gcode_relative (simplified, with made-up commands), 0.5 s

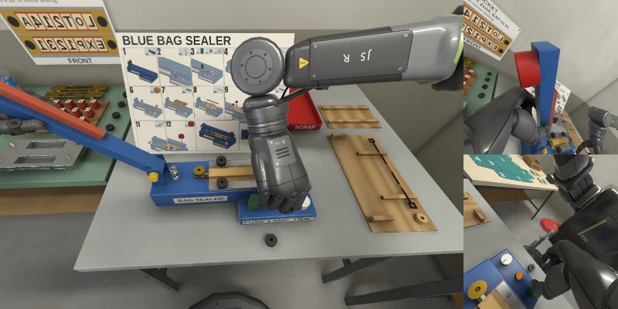R 336 -106 113, 1 0 -100, -96 -29 -1, 19, tips 15 23 124, 16 71 126, 6 44 74, -10 40 65, -22 39 59. L 432 270 243, -3 -99 -17, -100 3 0, 16, tips 15 -24 124, 15 -66 126, 6 -45 62, -10 -43 55, -22 -41 51. Base. Head -4 40. Camera 167 -4 447, 63 -6 -77, -7 -100 1

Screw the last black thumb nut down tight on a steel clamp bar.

T1 G91 G1 X-40.9 Y3.4 Z-32.3 A-0.1 B0.1 C59.2 S19.3
T2 G91 G1 X-0.3 Y0.1 Z0.1 A0.0 B0.0 C0.0 S1.1
T2 M100 (thumb) -1.4 -0.1 -0.7
